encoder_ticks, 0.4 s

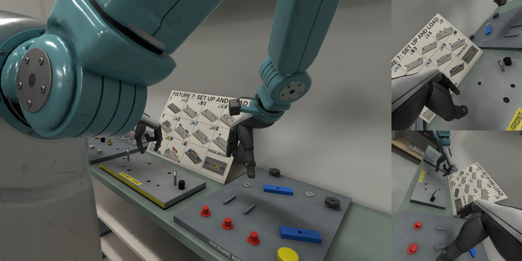R joints -5 142 -15 129 17 14 91, 400 -301 155, 0 0 -100, 73 68 0, 96, tips 15 -12 123, 21 106 124, 4 106 125. L joints 75 29 -73 119 43 -84 57, 467 37 97, 0 0 -100, -90 43 0, 18, tips 15 -24 124, 15 -70 126, 6 -43 74. Torso joints 293. Base. Camera -76 -456 355, 84 49 -25, 51 -86 4
1992,3669,1879,3517,2244,2206,3085,96,15,-12,123,21,106,124,4,106,125,2899,2383,1219,3404,2540,1095,2696,18,15,-24,124,15,-70,126,6,-43,74,293,0,0,2048

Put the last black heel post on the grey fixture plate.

1992,3670,1879,3517,2245,2206,3086,96,15,-12,123,21,106,124,4,106,125,2873,2569,1276,3409,2628,1209,2549,18,15,-24,124,14,-70,126,6,-43,74,293,0,0,2048
